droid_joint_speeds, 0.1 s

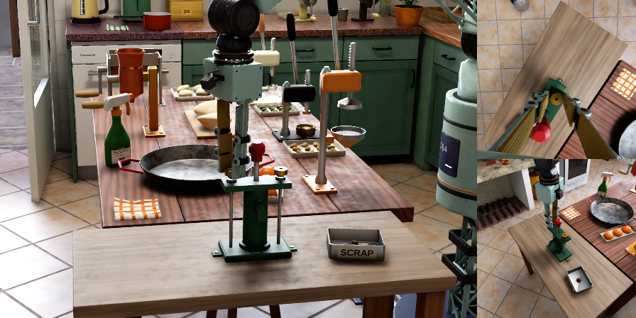R joints -27 52 72 0 56 3, 878 435 984, 0 0 -100, 41 -91 0, 42. Torso joints 160. Camera 1190 2127 1562, -18 -93 -31, -98 18 1

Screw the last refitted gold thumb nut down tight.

[-0.02, 0.00, 0.00, -0.05, 0.00, -1.21, 0.93, 0.000]
